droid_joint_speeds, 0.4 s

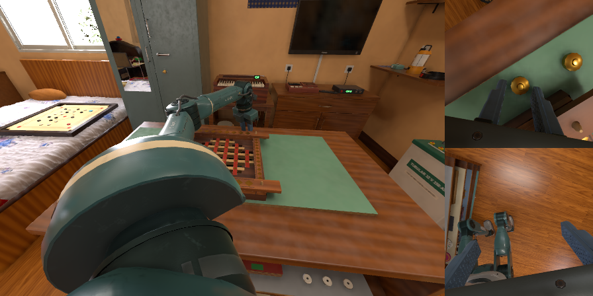R joints -7 130 35 98 -45 103 -151, 350 -329 1141, 0 0 -100, 0 -100 0, 110. L joints 68 74 -61 52 -97 80 -9, 460 673 839, 22 5 -97, 26 -97 1, 34. Torso joints 284. Base. Head 66 35. Camera 65 80 1230, 34 75 -57, 91 -41 0

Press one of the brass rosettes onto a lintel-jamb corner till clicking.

[0.00, 0.00, 0.00, 0.00, 0.00, 0.00, 0.00, 0.00, -0.04, -0.03, -0.01, -0.04, 0.02, -0.05, -0.02, 0.69, 0.000, 0.000, 0.000, 0.000, 0.00, 0.00]
